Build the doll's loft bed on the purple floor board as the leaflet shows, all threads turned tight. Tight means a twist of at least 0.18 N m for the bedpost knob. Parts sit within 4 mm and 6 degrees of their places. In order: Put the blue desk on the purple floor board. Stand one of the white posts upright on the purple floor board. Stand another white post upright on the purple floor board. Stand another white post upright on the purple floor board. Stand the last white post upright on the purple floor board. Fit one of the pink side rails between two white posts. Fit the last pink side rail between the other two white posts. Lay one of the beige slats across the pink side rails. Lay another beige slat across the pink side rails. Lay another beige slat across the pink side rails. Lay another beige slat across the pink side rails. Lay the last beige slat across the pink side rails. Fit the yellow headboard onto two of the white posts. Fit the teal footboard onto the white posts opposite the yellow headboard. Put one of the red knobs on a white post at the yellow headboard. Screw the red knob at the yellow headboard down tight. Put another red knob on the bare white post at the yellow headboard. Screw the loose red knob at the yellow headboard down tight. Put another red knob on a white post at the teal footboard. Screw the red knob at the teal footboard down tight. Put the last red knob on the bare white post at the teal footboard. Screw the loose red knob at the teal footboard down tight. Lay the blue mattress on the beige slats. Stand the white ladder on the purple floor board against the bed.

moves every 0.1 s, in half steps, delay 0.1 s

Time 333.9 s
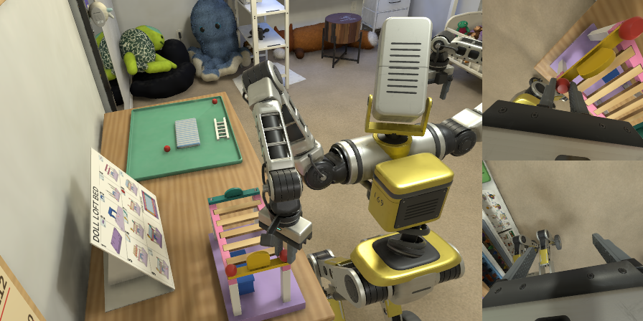C536 R656671562500600500597500525110e707628512 L510674398500600500426500568025e504594466

L500502500500614500500e500500500
L500502500500612500500e500500500
L500502500500612500500e500500500
L500502500500606500500e502500499
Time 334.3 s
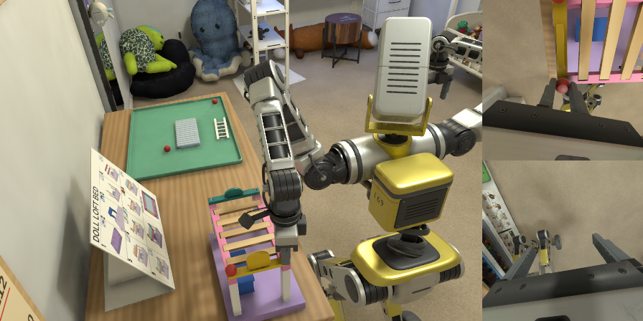C536 R656671562500600500597500525110e707628512 L510674398500600500514500599025e505594465

L500502500500566500500
hold
L500502500500504500500
hold
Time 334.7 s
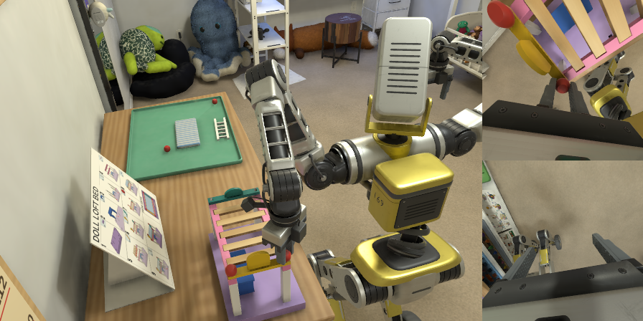C536 R656671562500600500597500525110e707628512 L510674398500600500560500580025e506593465

hold
L498502501500450500510e461518503
L498502501500402500509
L499502498500388500500
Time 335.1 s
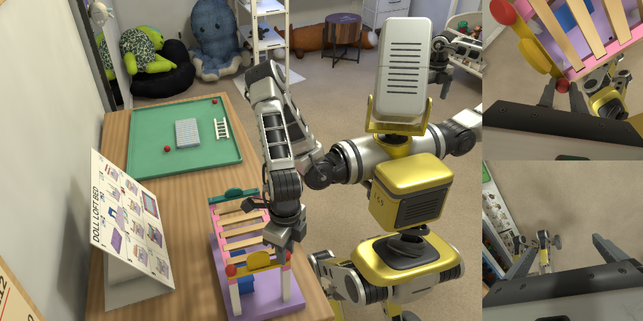C536 R656671562500600500597500525110e707628512 L510674398500600500548500588035e503595466

L502500499500388500500e433546499
L500500500500388500500
L498500501500388500500
L500500500500388500500e445554489
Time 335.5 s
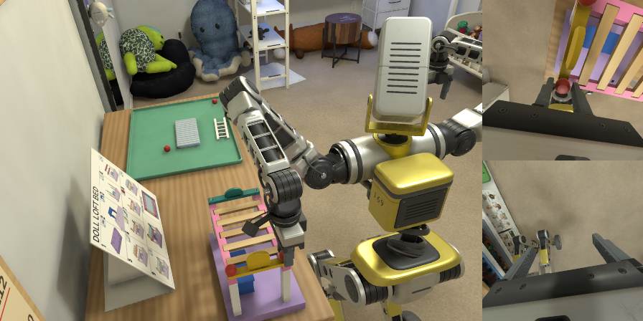C536 R656671562500600500597500525110e707628512 L510674398500600500475500597034e488605465

L500500500500388500500
L500500500500388500500
L500500500500388500500
L500500500500388500500e462558478
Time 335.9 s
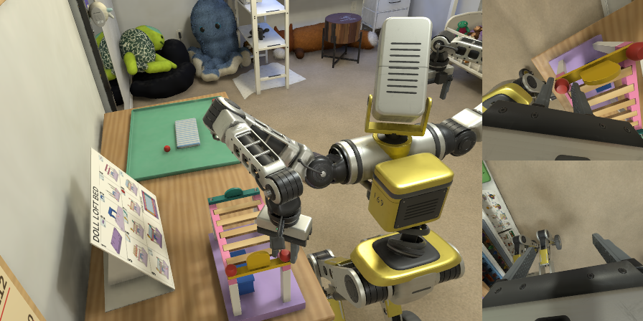C536 R656671562500600500597500525110e707628512 L510674398500600500406500535034e477616462

L500500500500388500500
L500502500500386500500
L502502499500386500500
L502500499500388500500e487532483
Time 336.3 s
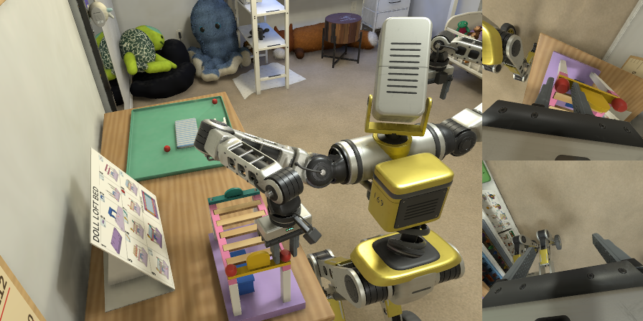C536 R656671562500600500597500525110e707628512 L510674398500600500408500461034e470628458

L500500500500388500500e495516489
L500500500500388500500e496510495
L498500501500388500500e500502500
L498500501500388500500e505490503
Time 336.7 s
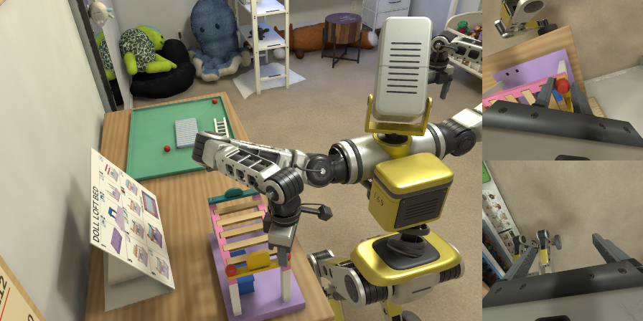C536 R656671562500600500597500525110e707628512 L510674398500600499469500405034e468634455

L500500500501388502500e502494499
L500500500501386502500e499502496
L500500500500386500500e500500500
L500500500500388500500e500500500
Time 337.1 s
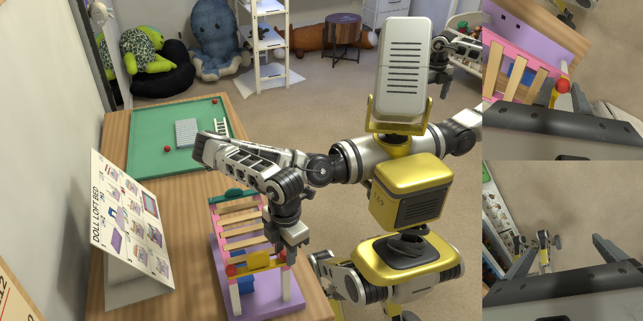C536 R656671562500600500597500525110e707628512 L510674398500600500561500421034e468633455

L500500500500388500500e499506496
L500500500500386500500e499504498
L500500500500394500500
L500500500500436500500e497512490
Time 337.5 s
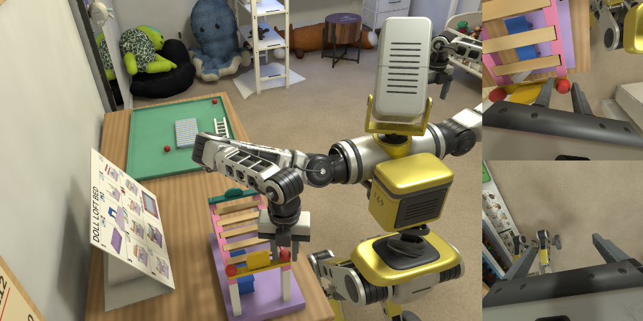C536 R656671562500600500597500525110e707628512 L510674398500600500600500494034e468634455

L500500500500478500500
L500500500
hold
L500500500500508500466
